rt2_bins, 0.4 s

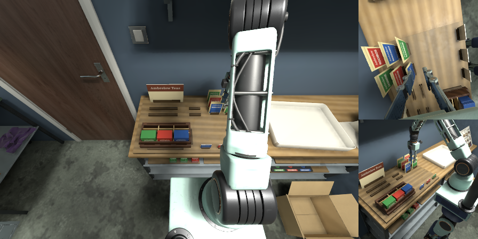R 543 -135 967, 0 0 -100, -100 0 0, 31. Base. Head 0 55. Camera -8 135 1581, 57 0 -82, 0 -100 0

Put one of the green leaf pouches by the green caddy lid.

0 147 90 129 128 129 128 201 128 128 128 128 128
